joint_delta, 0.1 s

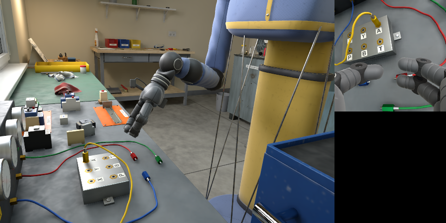R joints 0 7 -36 112 29 -71 120, 678 18 88, 59 14 -79, -27 -89 -36, 21, tips 0 -22 158, 15 21 160, -15 21 160. Torso joints 891. Camera 933 647 391, -49 -81 -31, -86 51 5

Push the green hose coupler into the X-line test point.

R494484496506548467533501t500500500i500500500m500501500
